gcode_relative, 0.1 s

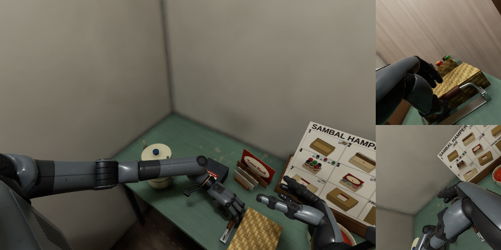R 472 -219 1247, 19 96 -19, 88 -26 -41, 96, tips 17 -13 122, 29 106 123, 6 107 125, -18 107 121. L 532 -126 883, -4 -56 -83, 1 83 -56, 39, tips 17 -19 124, 26 -74 124, 6 -75 124, -15 -75 121. Base. Camera 188 -210 1627, 58 49 -65, 63 -78 -3

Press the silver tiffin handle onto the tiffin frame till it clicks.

T2 G91 G1 X-0.1 Y-1.5 Z-4.4 A0.0 B0.0 C0.0 S39.0
